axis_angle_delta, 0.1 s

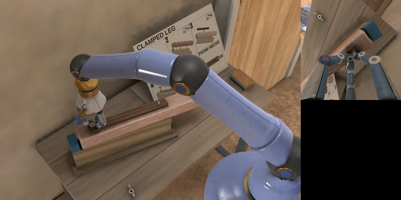R 603 212 200, -1 -1 -100, 100 -3 -1, 13, tips 0 -17 146, 12 6 145, -12 6 145. Base. Camera -43 581 1153, 47 -45 -76, -70 -71 -1

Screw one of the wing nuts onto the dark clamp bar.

position: 0.1 -0.1 0.1; rotation: -0.01 -0.01 -1.00 24.0; gripper: 0.0; thumb: 0.0 0.6 -0.2; index: -0.4 -0.2 -0.3; middle: 0.3 -0.5 -0.2
